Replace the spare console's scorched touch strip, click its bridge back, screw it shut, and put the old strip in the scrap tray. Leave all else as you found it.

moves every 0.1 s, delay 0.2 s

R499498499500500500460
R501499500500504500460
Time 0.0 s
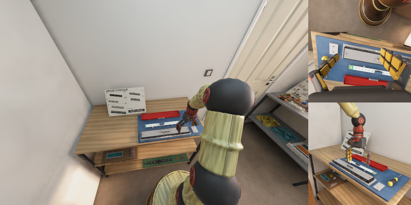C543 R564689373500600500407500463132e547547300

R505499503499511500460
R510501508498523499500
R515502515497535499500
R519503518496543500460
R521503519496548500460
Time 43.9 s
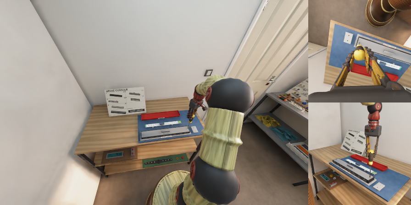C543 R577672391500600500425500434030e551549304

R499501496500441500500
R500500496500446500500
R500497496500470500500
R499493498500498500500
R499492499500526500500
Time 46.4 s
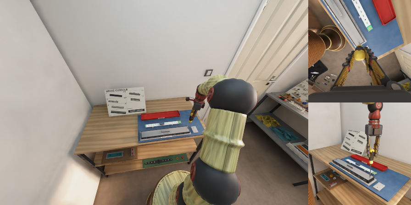C543 R579670389500600500557500582030e551549302

R497498497500553500500
R498498498500533500500
hold
R499498498500502500500
hold
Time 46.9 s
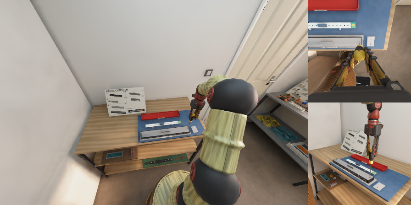C543 R579670388500600500599500514030e551548302

hold
R500503499
R500506499500496500500
R501505499500476500500
R501501499501454500500
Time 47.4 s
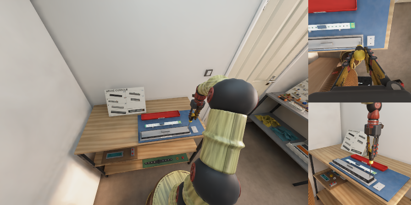C543 R579671389500600500599500514030e551549303

R501501500501444500500
R501501501500442500500
R501501501500442500500
R500501501501441500500
R500501501501441500500
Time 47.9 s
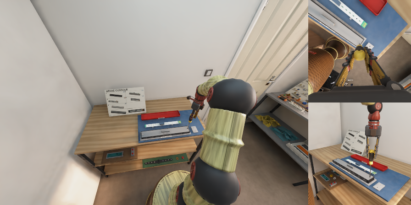C543 R580671390500600500552500585030e552549304

R499501501501442500500
R498501501500442500500
R498501501500441500500
R497501501500441500500
R497501500501442500500
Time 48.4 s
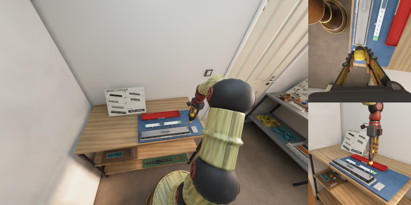C543 R579671391500600500448500586030e552550305

R496501499501442500500
R496501498501441500500
R496501498500441500500
R497501498500442500500
R497501497500442500500
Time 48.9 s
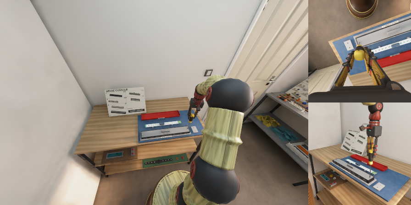C543 R578671392500600500400500493030e551550305

R497501496500441501500
R498501495501441500500
R498501495501442500500
R499501495500442500500
R500501496500445500500
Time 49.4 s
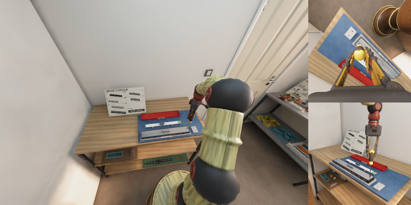C543 R577671390500600500460500409030e551549304

R500501497500465500500
hold
hold
hold
R499501498500502500500
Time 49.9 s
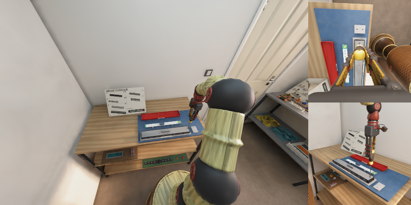C543 R577671390500600499521499402030e551549303

R499500498500505500500
R499497498500507500500
R499493497500508500500
R499485498500507500500
R496479498500506500500
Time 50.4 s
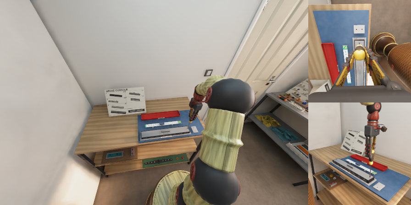C543 R577671389500600499513499401030e550549302

R484479497500514500500
R470483496500525500500
R456489495500536500500
R448495494500544500500
R445498494500548500500
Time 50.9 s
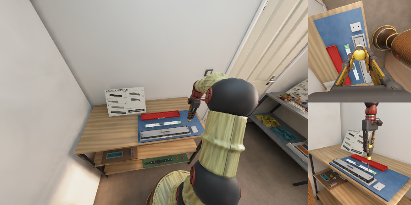C543 R568663388500600500482500402030e545545297

R444499493500549500500
R445499493500550501500
R445499492500550501500
R445498492500549501500
R446498492501549501500
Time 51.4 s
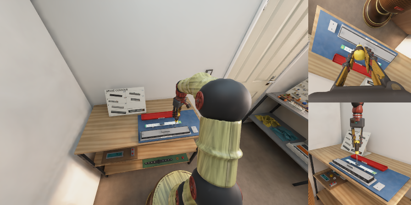C543 R538662385501600500411500454030e537544293

R447499492501548501500
R447499491500548501500
R447499491500548501500
R447498491500547501500
R447498491500547501500
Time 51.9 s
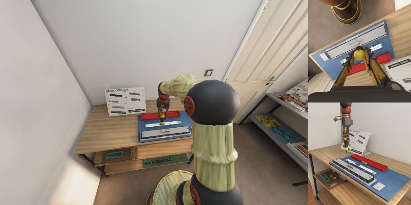C543 R509663381501600500409501542030e529543291

R447499491501547501500
R451502491501543501500
R458504492500537501500
R474507495500525502500
R489510498500512502500
